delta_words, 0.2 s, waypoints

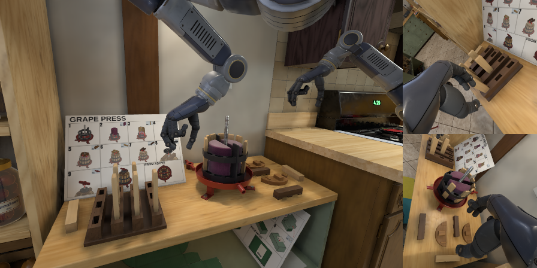R 387 40 719, 0 100 0, -99 0 13, 69, tips 15 4 124, 24 89 126, 6 88 125, -10 40 66, -21 39 59. L -49 152 506, -1 100 0, 100 1 9, 27, tips 15 -26 124, 24 -68 125, 6 -68 125, -10 -41 66, -21 -39 60. Base. Camera 383, 1 23 97, 100 -4 0

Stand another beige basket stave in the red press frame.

R right 0 tipaway 0t500500500i500500500m500500500r500500500l500500500 L left 50 down 8 near 23 ccw 1 open 1t500500500i500500500m500500500r500500500l500500500 B500499500
